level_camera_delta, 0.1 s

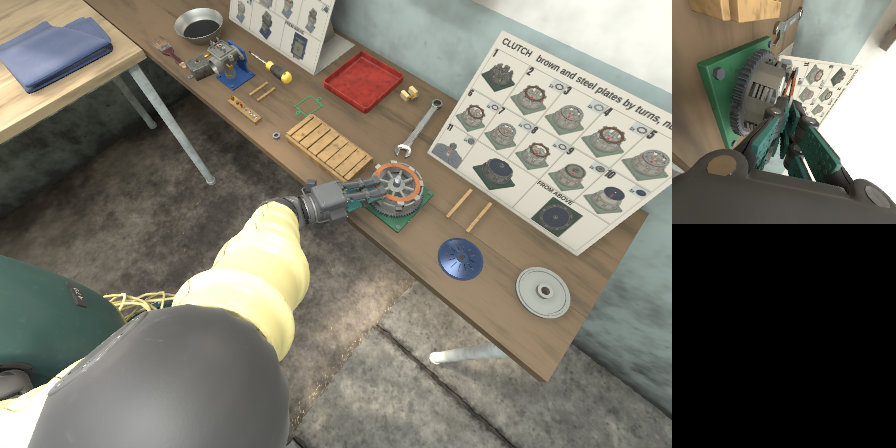R 74 610 372, 89 19 41, 17 -98 8, 3. Base. Camera 691, -2 91 42, 100 2 0

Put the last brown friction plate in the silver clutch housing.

R500502500500500500497 B500500500
